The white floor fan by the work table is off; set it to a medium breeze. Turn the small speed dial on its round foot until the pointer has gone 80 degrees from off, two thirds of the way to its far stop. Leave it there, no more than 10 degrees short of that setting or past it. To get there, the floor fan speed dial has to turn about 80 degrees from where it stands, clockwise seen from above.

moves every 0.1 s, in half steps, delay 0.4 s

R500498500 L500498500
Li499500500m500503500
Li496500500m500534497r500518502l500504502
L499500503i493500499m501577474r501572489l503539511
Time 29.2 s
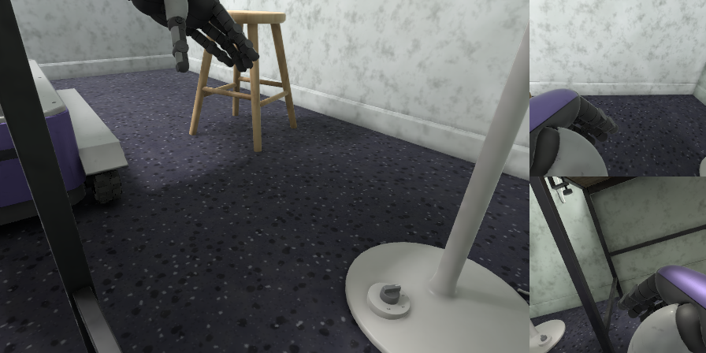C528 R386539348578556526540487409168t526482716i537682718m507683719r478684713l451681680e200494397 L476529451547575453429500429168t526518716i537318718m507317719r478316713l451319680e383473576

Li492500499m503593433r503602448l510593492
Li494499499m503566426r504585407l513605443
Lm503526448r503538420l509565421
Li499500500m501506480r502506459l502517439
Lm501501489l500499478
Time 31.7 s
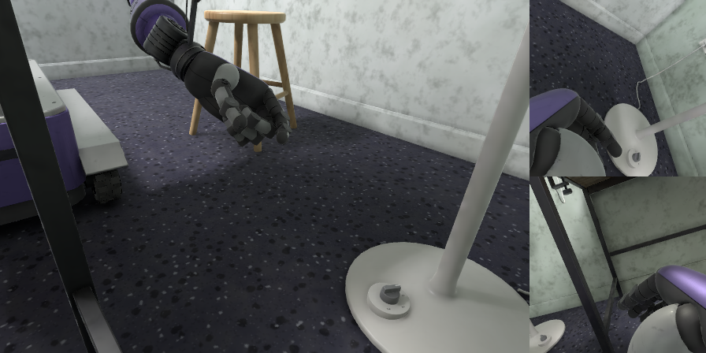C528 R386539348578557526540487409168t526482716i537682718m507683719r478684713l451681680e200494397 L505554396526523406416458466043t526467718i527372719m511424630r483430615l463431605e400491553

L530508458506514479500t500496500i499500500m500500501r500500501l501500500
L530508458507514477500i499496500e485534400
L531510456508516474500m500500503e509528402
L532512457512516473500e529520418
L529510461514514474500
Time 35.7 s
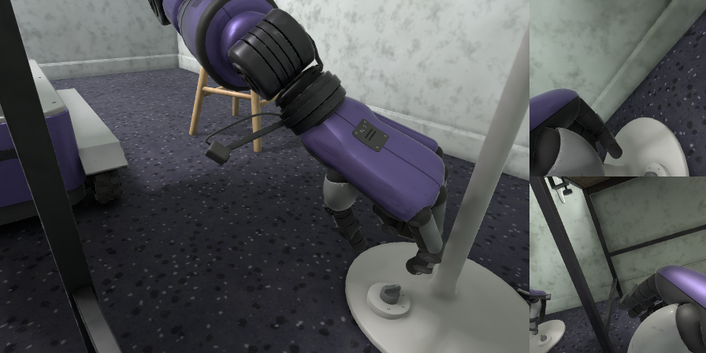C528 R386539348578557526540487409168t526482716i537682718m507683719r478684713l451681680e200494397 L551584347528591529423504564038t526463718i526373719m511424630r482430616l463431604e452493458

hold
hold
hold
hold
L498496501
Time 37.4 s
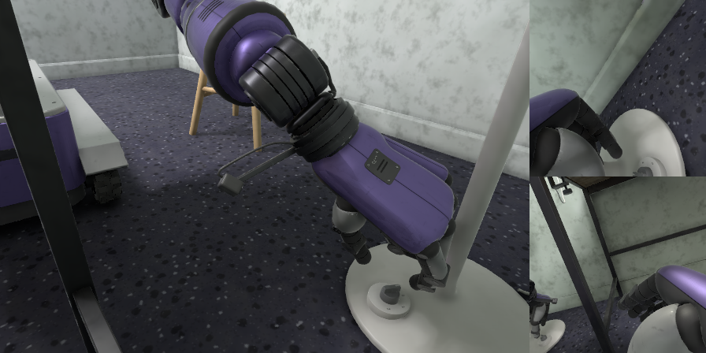C528 R386539348578556526540487409168t526482716i537682718m507683719r478684713l451681680e200494397 L555593347527591532423501564038t526463718i526373719m511424630r482430616l463431604e454489450

L504520505t500494500i500504500
L503512503t500494500i500504500
L501506502t500496500i499504500
Lt500496500i499505500
L499498503t500497500i500505500
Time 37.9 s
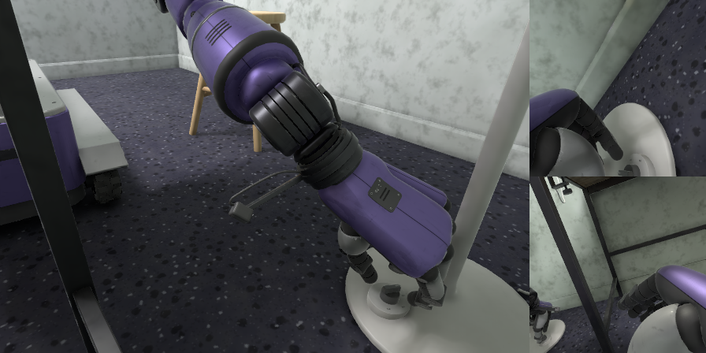C528 R386539348578557526540487409168t526482716i537682718m507683719r478684713l451681680e200494397 L557602348528591532423501564025t526452718i527378719m511424630r482430616l463431604e455487446

Lt500496500i500505500
Lt500496500i500506500
Lt500496500i500505500
Lt500496500i501506500m499500500
Lt500501500i501506500
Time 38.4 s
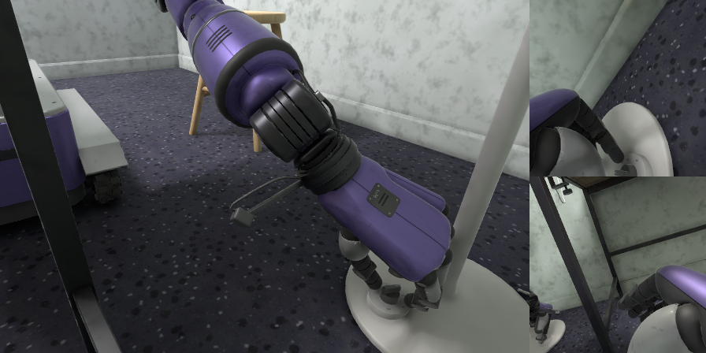C528 R386539348578556526540487409168t526482716i537682718m507683719r478684713l451681680e200494397 L557604348528591531423502564015t526445718i527384720m511424630r482430616l463431604e455487445

Li501506500
Lt500499499i500502499
Lt501490497i501508497m500500498r500499497l500500498
Lt501481495i501516495m501501494r500500495l501500495
Lt502477494i503522493m501501494r500500495
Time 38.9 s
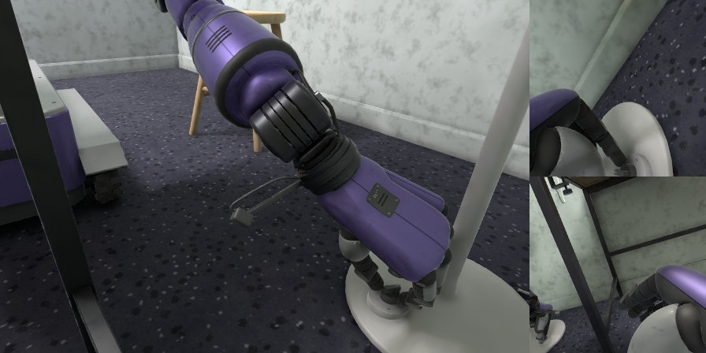C528 R386539348578556526540487409168t526482716i537682718m507683719r478684713l451681680e200494397 L558604348528591531423502564011t526445718i528392720m510424630r482430616l463431604e455487445

L499494503m500500494r500500495l501499496
Li503521493m500500494r500499495l501499496
Lm500500494r500499495l501499496
Lm500500495r500499495l501499496
Lm500500495r500499495l500499496
Lm500500495r500499495l500499496
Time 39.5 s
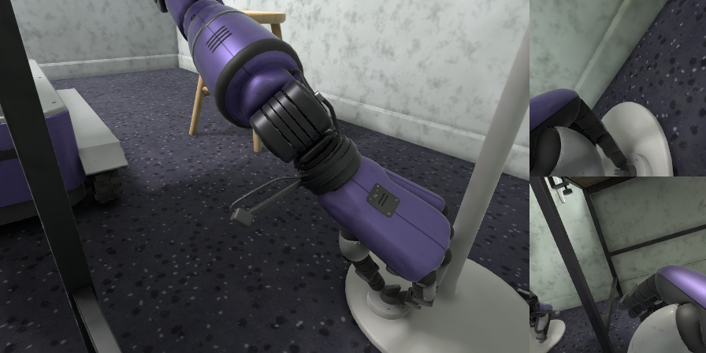C528 R386539348578556526540487409168t526482716i537682718m507683719r478684713l451681680e200494397 L557604348528591531423502564007t527442717i528393719m511424623r483430609l463431598e455487446

L499494503500502500500m500500495r499499496l500499496
L499494503500508500500m500499496r499498497l500499497
L497494503499518498500
L498494505499528498500t501479494i503522493m500498498r500497498l500499499
L496496506498534501500
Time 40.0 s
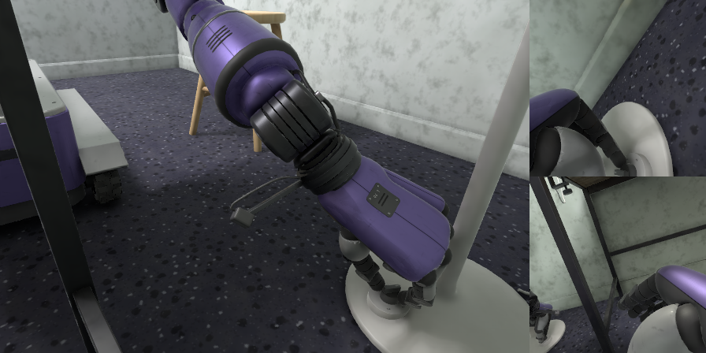C528 R386539348578556526540487409168t526482716i537682718m507683719r478684713l451681680e199494397 L557604348528591531424502564007t526442717i528393719m511424614r483429601l462429592e455487446

L498496505498536501500
L498494505498536501500
L498494507497534503500
L498496507497534503500
L498496505497534503500
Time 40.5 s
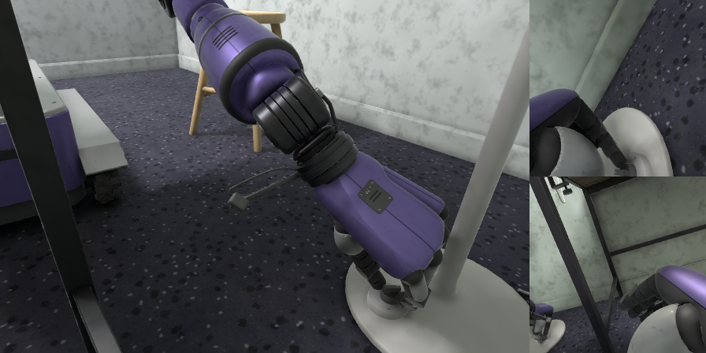C528 R386539348578556526540487409168t526482716i537682718m507683719r478684713l451681680e199494397 L557604348536590524440502580008t527441717i527392719m512422610r483426598l461427589e458490459

L498496505498534505500
L498496507498536505500
L498496505498534505500
L498496505496532506500
L498494505496530508500
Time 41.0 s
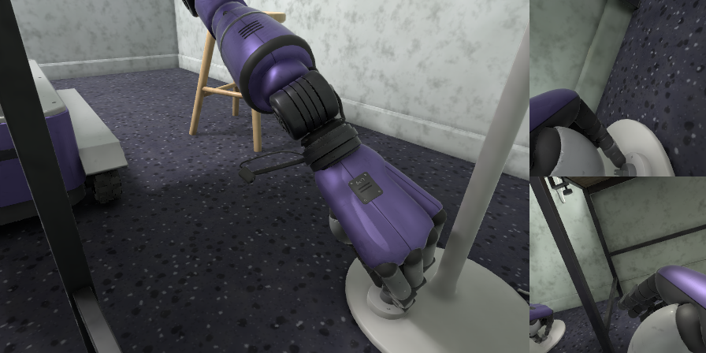C528 R386539348578556526540487409168t526482716i537682718m507683719r478684713l451681680e199494397 L557604349543590511473501596008t526441717i527392719m512422610r483426598l461427589e468487473

L496496506498524507500
L494494506498518507500
L491494505498516507500
L492494507500516506500
L492492507499514504500e529466473
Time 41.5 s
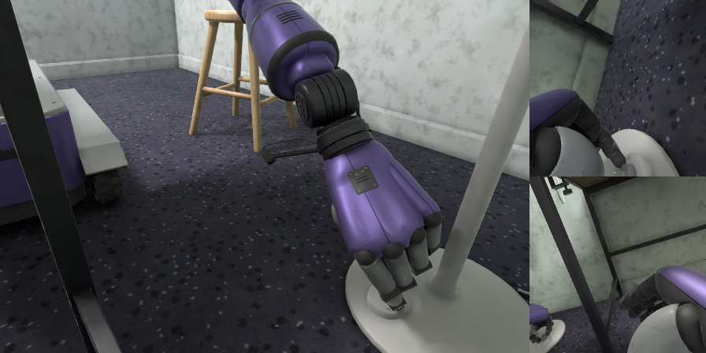C528 R386539348578556526540487409168t526482716i537682718m507683719r478684713l451681680e199494397 L557604349544590498501502600008t526442718i527393719m512422610r483426598l461427589e484475479

L494492506499512504500e515482476
L496492506501512502500e502494476
L498492505503512501500e488510479
L499494504501512502500e478522478
L499494504501518502500
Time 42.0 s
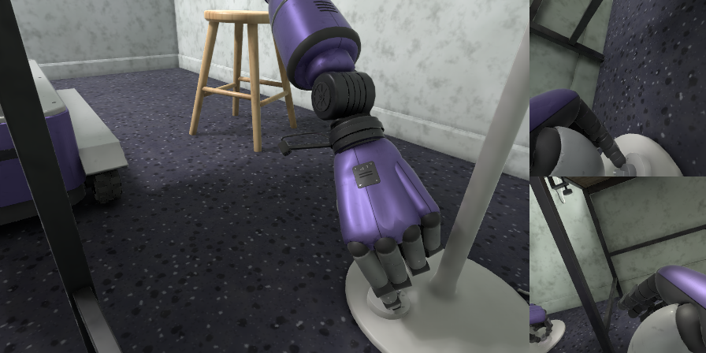C528 R386539348578556526540487409168t526482716i537682718m507683719r478684713l451681680e200494397 L557604349542590491516503599008t525441717i527392719m512422610r483426598l461427589e494465477

L500496506500524500500
L498496507500528500500
L498496507500528500500
L498496505501522502500
L498494505501514502500
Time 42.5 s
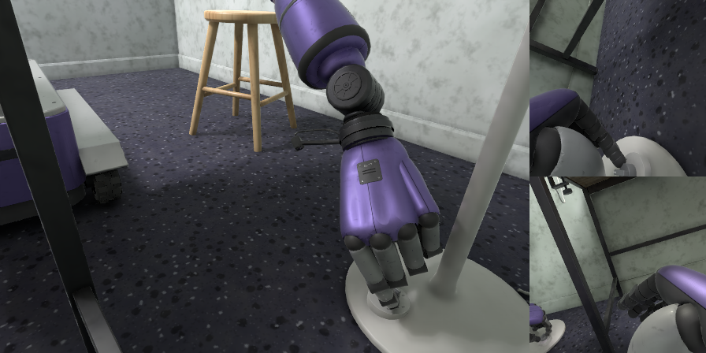C528 R386539348578556526540487409168t526482716i537682718m507683719r478684713l451681680e200494397 L558603349539591485531502595008t526441717i527392719m512422610r483426598l461427589e491468475

L497494503503508501500
L496494501502502499500
hold
hold
hold
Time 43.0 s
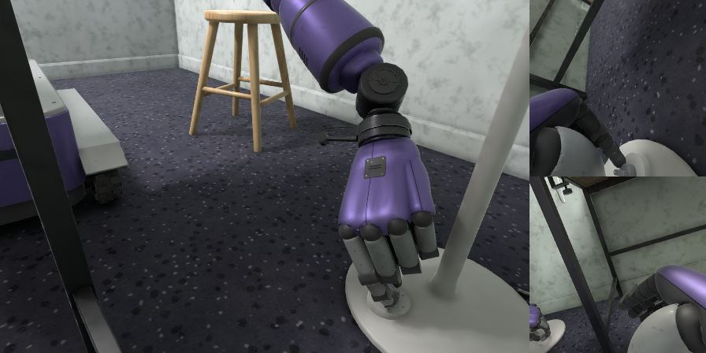C528 R386539348578556526540487409168t526482716i537682718m507683719r478684713l451681680e199494397 L558604350535591476552503586008t525441717i527392719m512422610r483426598l461427589e488469468

hold
hold
hold
hold
L497492503t501489497i502513497
